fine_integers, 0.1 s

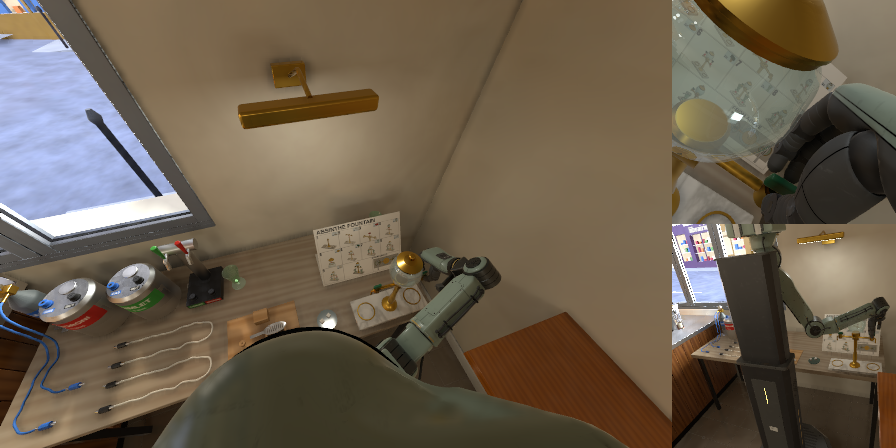R 386 -468 268, 3 0 -100, 100 1 3, 20, tips 19 36 148, 31 75 150, 8 76 149, -13 48 79. Base. Head -18 50. Camera 103 -24 1042, 61 -20 -77, -31 -95 0
38570,-46759,26787,21972,22095,346,2033,1941,3615,14818,3058,7546,14967,847,7569,14932,-1323,4817,7944,0,0,0,-3157,8725

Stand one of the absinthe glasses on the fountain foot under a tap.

38620,-46792,28021,21971,22095,346,2884,1941,3114,14818,3058,8146,14967,847,8119,14932,-1325,4813,7962,13,1,1,-3167,8736
